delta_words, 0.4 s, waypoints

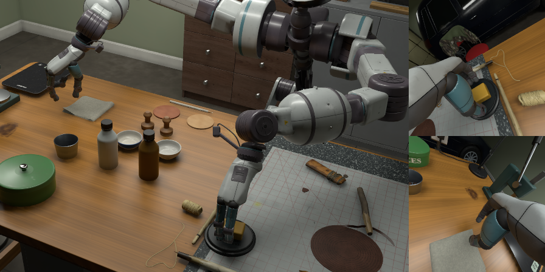R -416 856 1548, 4 100 1, -93 4 -37, 26, tips 22 26 153, 22 90 155, 8 55 93. L 115 874 967, 0 100 -1, 29 1 96, 72, tips 21 -12 153, 30 -104 155, 6 -104 155. Camera 1840, 3 54 84, 100 -6 0

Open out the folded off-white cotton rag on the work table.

R left 2 down 44 away 1 tipaway 0 close 1t500500500i500499499m500500500 L left 1 up 79 away 6 cw 2 open 1t500500500i500499500m500500500
